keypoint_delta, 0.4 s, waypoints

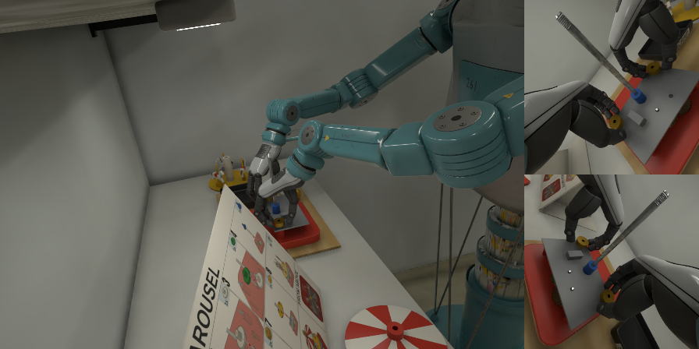R -44 459 812, 0 100 1, -73 1 -68, 27, tips 16 26 125, 24 68 125, 6 68 125. L -18 458 691, 0 100 0, 100 0 -10, 28, tips 15 -25 124, 25 -68 126, 7 -68 125. Base. Camera 1338, -6 44 90, 99 13 0

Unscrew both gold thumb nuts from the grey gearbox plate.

R500500501516499471482499525t499499500i500501500m500501500 L499500500492499468511500531t500501500i499498499m500498500 B500500500
